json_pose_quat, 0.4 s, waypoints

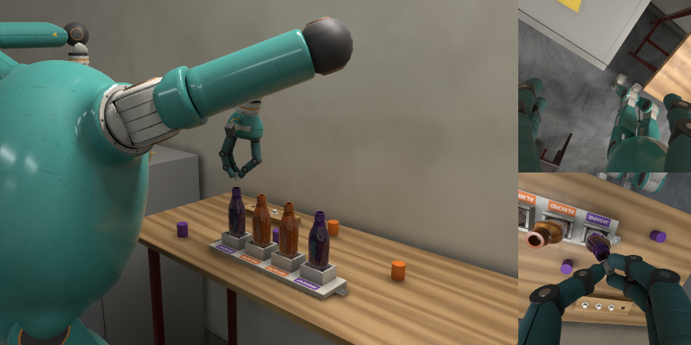R 361 -149 203, -6 15 -99, -33 93 16, 1, tips 0 -8 144, 12 11 147, -12 9 145. L 258 430 297, -1 0 -100, 49 -87 0, 126, tips 0 75 145, 12 -74 147, -12 -74 147. Base. Camera -402 -961 501, 69 67 -26, 70 -72 0
{"right": {"position": [0.361, -0.149, 0.203], "rotation": [0.016, 0.171, -0.982, -0.081], "gripper": 0.001, "thumb": [0.000, -0.008, 0.144], "index": [0.012, 0.011, 0.147], "middle": [-0.012, 0.009, 0.145]}, "left": {"position": [0.258, 0.430, 0.297], "rotation": [0.001, -0.967, -0.256, 0.004], "gripper": 0.126, "thumb": [0.000, 0.075, 0.145], "index": [0.012, -0.074, 0.147], "middle": [-0.012, -0.074, 0.147]}, "base": [0.000, 0.000, 0.000]}

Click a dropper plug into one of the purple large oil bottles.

{"right": {"position": [0.359, -0.151, 0.179], "rotation": [0.028, 0.171, -0.980, -0.095], "gripper": 0.000, "thumb": [0.000, 0.001, 0.140], "index": [0.012, 0.001, 0.143], "middle": [-0.012, 0.002, 0.142]}, "left": {"position": [0.258, 0.429, 0.296]}, "base": [0.000, 0.001, 0.000]}
